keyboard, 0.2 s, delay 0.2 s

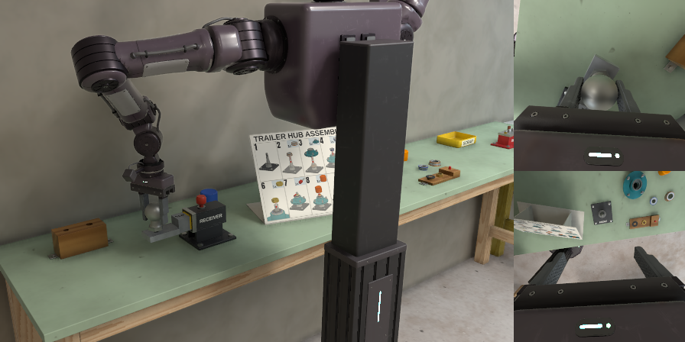R 419 119 1810, 0 100 0, 84 0 55, 110. L -269 553 1295, 2 100 0, -86 1 50, 50. Base. Camera 658, 0 31 95, 100 0 0

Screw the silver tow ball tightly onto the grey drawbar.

L> w1 e13 z13
